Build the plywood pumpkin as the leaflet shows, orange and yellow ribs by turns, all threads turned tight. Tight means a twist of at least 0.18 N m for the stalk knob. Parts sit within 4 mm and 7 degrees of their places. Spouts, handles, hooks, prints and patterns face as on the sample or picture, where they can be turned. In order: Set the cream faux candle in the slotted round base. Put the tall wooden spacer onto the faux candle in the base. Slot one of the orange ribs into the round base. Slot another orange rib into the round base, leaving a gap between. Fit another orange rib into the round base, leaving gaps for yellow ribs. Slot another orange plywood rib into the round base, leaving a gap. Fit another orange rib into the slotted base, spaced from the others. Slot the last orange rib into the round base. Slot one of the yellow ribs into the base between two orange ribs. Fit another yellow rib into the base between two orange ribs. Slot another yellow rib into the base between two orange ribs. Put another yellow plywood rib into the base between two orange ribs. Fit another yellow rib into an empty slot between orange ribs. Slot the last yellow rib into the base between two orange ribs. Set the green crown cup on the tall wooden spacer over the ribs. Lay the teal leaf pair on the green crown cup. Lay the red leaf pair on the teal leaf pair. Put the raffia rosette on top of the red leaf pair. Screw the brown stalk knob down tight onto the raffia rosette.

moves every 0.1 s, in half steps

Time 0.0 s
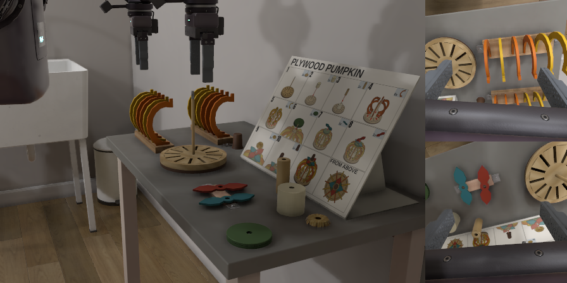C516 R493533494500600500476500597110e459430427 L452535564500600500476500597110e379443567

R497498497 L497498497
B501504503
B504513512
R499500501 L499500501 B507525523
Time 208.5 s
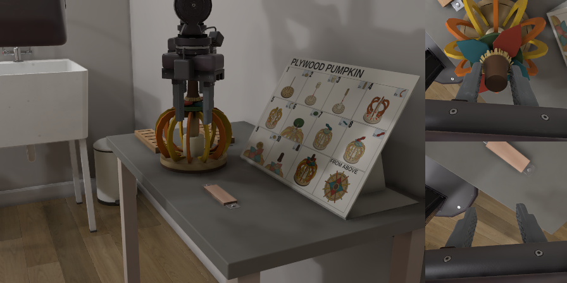C516 R490551472500600500590500457050e492455404 L487548536500600500600500490035e440451587

L499500501500398500500e503502497
L499500501500398500500
L497498500500396500500e501500499
L496498502500396500500e501496496
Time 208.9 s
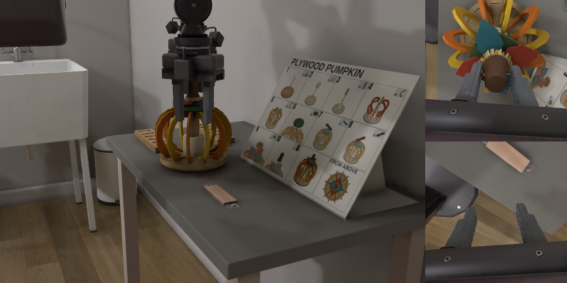C516 R490551472500600500590500457050e492455404 L487548536500600500577500563035e440452587

L496498502500396500500e501494496
L497498500499396499500e500502500
L497498500500402500479
L496500502500436500500
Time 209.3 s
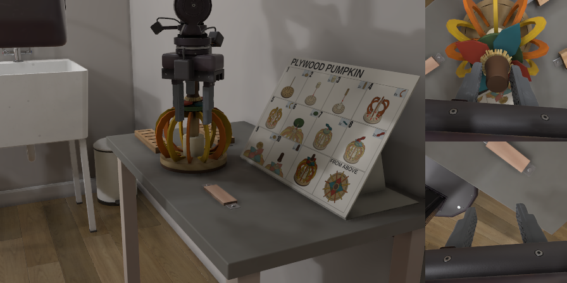C516 R490551472500600500590500457050e492455404 L487548536500600500515500599035e440453587

hold
hold
L497498500500500500500
hold
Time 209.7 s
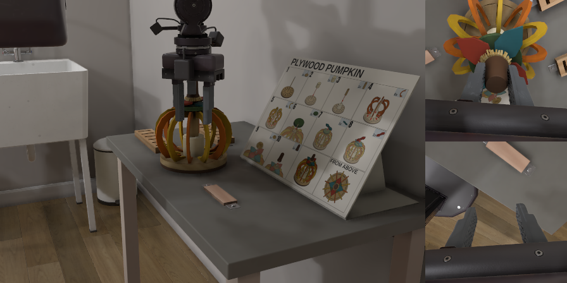C516 R490551472500600500590500457050e492455404 L487548536500600500511500599028e440454587

L497498500500506500500
L497502500500540500500
L497506500500580500500e503480487
L497506500500600500500
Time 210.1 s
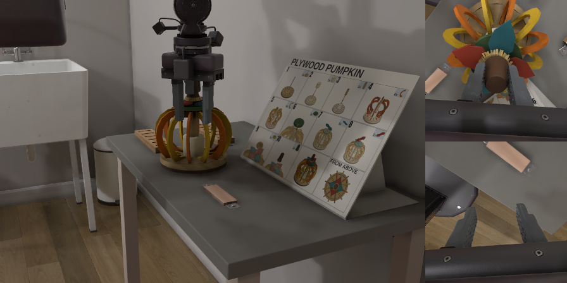C516 R490551472500600500590500457050e492455404 L487548536500600500548500588027e440451586

L497506500500604500500
L497506500500606500500e502478486
L497506500500606500500
L497506500500606500500
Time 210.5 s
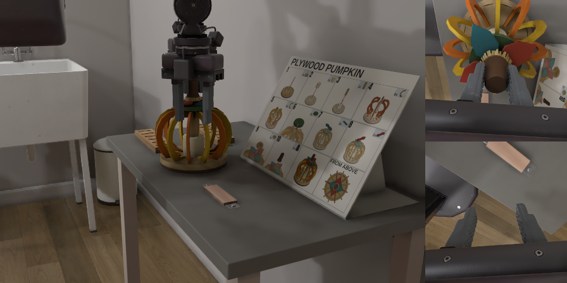C516 R490551472500600500590500457050e492455404 L487548536500600500593500537027e440446584

L497506500500606500500e502474480
L497506500500604500500
L497506500500604500500
L497506500500606500500e501476474
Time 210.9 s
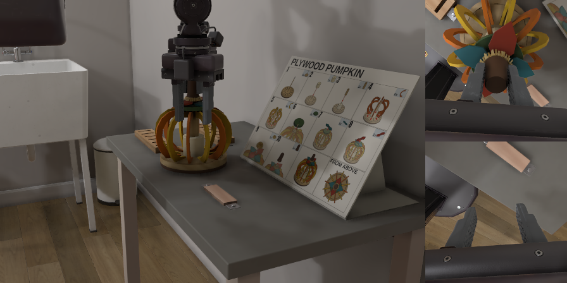C516 R490551472500600500590500457050e492455404 L487548536500600500588500452027e440440580

L497506500500606500500
L497506500500606500500
L497506500500606500500e502476470
L497506500500606500500e504488480
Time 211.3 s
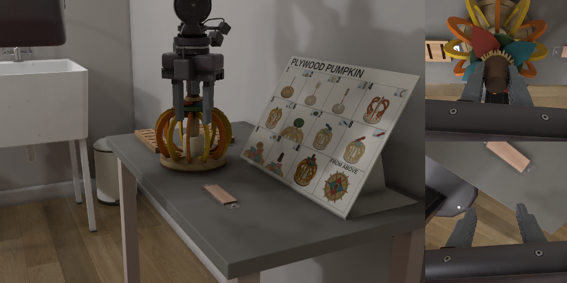C516 R490551472500600500590500457050e492455404 L487548536500600500527500404027e439433575

L497506500500604500500e504504496
L497506500500606500500e503504497
L497504500500606500500e502500494
L497500500500606500500e502498494
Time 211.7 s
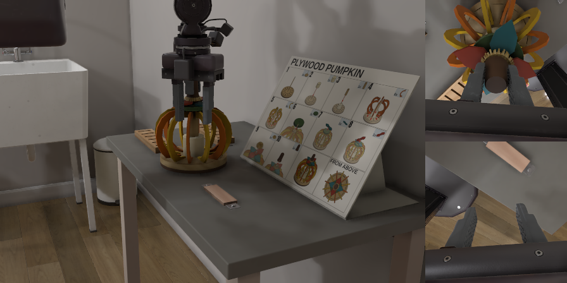C516 R490551472500600500590500457050e492455404 L487548536500600500460500409027e439433574

L497500500500600500500e503502500
L497498500500566500500
Le503506503
hold
